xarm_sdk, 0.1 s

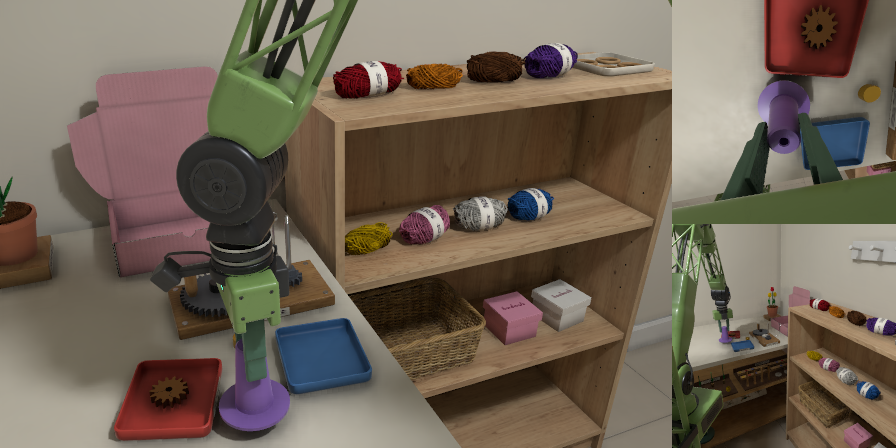R 691 103 81, 0 0 -100, 66 -75 0, 35. Base. Camera 408 573 531, 32 -84 -45, -94 -35 -1
arm.set_servo_cartesian([691.2, 103.1, 80.7, 179.7, -0.1, 41.6])
arm.set_gripper_position(286)
base.move(0.0, 0.0, 0.0)

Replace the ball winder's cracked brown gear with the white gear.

arm.set_servo_cartesian([696.4, 83.7, 112.7, 179.8, -0.1, 41.6])
arm.set_gripper_position(1)
base.move(0.1, 0.0, 0.0)
